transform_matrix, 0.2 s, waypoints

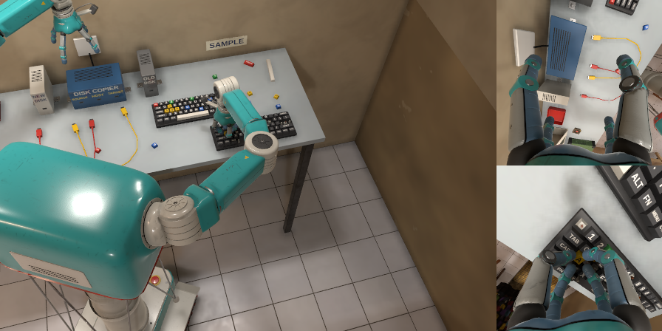R 563 -243 859, 0 0 -100, 51 -86 0, 19, tips 0 -16 123, 16 0 123, 0 16 123, -16 0 123. L 555 255 1121, 0 0 -100, 0 -100 0, 126, tips 0 73 123, 73 0 123, 0 -73 123, -73 0 123. Base. Camera -431 -525 2194, 54 11 -83, 26 -97 5
right matrix: 0.862 0.507 0.003 0.563 0.507 -0.862 -0.003 -0.243 0.001 0.004 -1.000 0.859; gripper: 0.019; thumb: 0.000 -0.016 0.123; index: 0.016 0.000 0.123; middle: 0.000 0.016 0.123; ring: -0.016 0.000 0.123
left matrix: 1.000 0.001 0.003 0.555 0.001 -1.000 -0.004 0.255 0.003 0.004 -1.000 1.121; gripper: 0.126; thumb: 0.000 0.073 0.123; index: 0.073 0.000 0.123; middle: 0.000 -0.073 0.123; ring: -0.073 0.000 0.123
base: 0.000 0.000 0.000

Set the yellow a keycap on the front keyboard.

right matrix: 0.870 0.494 0.003 0.563 0.494 -0.870 -0.004 -0.243 0.001 0.005 -1.000 0.859; gripper: 0.012; thumb: 0.000 -0.012 0.123; index: 0.012 0.000 0.123; middle: 0.000 0.012 0.123; ring: -0.012 0.000 0.123
left matrix: 1.000 0.001 -0.001 0.555 0.001 -1.000 0.000 0.255 -0.001 0.000 -1.000 1.121
